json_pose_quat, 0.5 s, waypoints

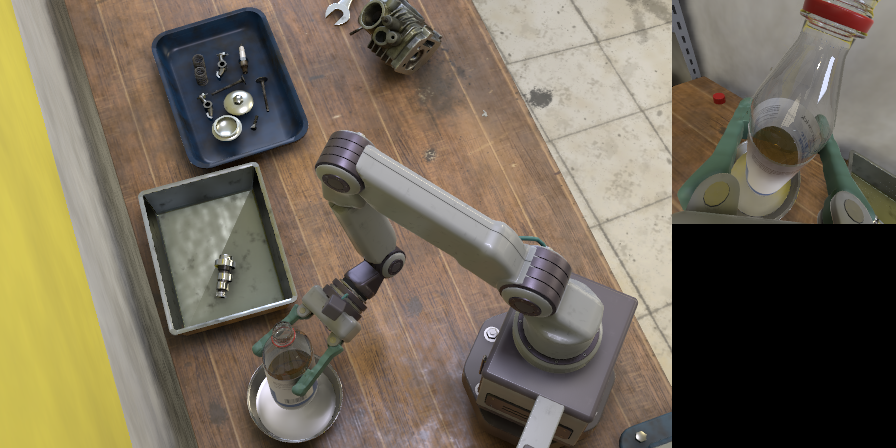R 339 201 182, 34 91 -26, 94 -35 -1, 69. Camera 1 622 1679, 22 -39 -89, -90 -43 -3
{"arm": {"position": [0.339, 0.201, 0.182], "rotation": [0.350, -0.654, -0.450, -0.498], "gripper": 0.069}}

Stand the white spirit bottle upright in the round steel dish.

{"arm": {"position": [0.337, 0.201, 0.180], "rotation": [0.351, -0.653, -0.451, -0.497], "gripper": 0.066}}
